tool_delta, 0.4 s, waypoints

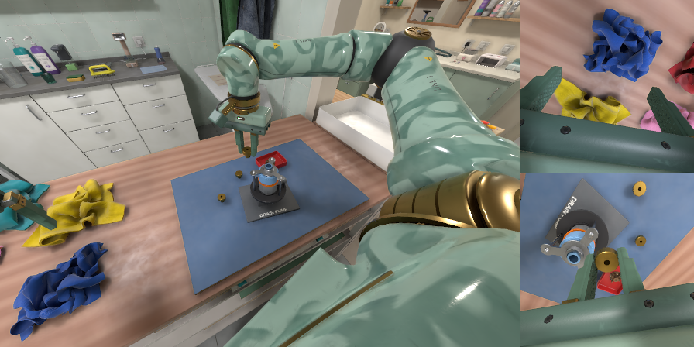R -34 296 377, 0 100 1, -94 0 34, 27. L -462 313 129, 0 100 0, -77 0 -64, 110. Base. Head -40 46. Camera 519, 0 72 70, 100 0 0

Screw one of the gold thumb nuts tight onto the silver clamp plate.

R505412502501501419473 L500500500500500500500 B500500500
